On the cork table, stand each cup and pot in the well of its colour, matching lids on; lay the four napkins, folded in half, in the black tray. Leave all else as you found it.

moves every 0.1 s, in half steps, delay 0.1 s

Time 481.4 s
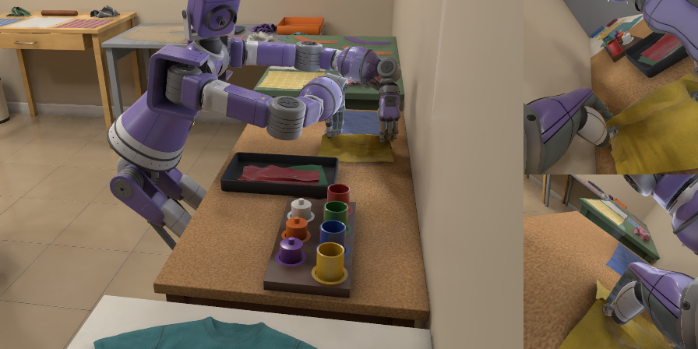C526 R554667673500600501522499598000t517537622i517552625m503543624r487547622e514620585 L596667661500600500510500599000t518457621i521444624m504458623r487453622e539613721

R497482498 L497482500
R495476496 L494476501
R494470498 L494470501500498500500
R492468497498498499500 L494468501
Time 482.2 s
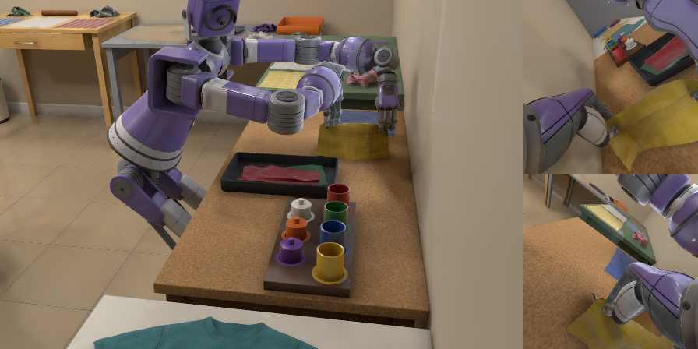C526 R552657672500600500521500598000t517537622i517552625m503543624r487547622e514615583 L594657661500600500508500600000t518457621i521444624m504458623r487453622e539608726

R478474493502498501500 L478472499499496502500
R470476493 L472474497
R463482493499498502500 L462482497500498500500
R456484492 L456486495500498500500
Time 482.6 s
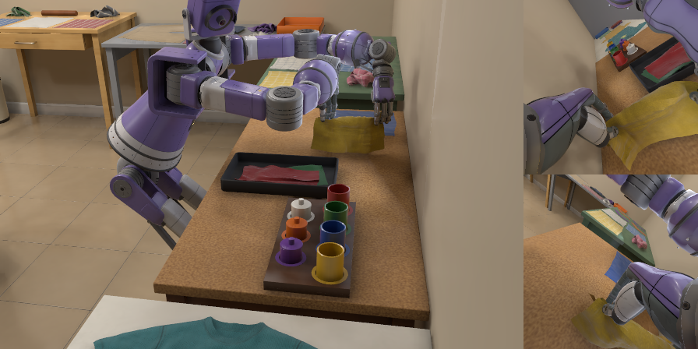C526 R546650671500600501520499598000t517537622i517552625m503543624r487547622e512611580 L589651660500600500506500600000t518457621i521444624m504458623r487453622e538604733

R452488491 L452488494500496500500
R452490491 L452488494
R450490490 L450490493
R453492493500498500500e487490480 L454492495499498502500
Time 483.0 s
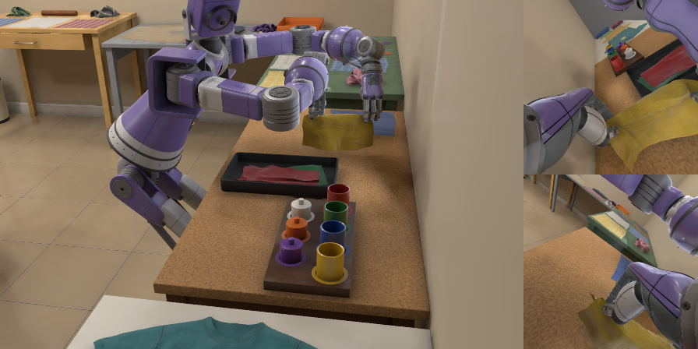C526 R538648669500600500520500598000t517537622i517552625m503543624r487547622e510610576 L580648659500600500504500600000t518457621i521444624m504458623r487453622e536602739

R456492492e487488480 L456492495
R462492494 L462492497500498500500
R468494493 L468494496500498500500
R474496495 L475496496
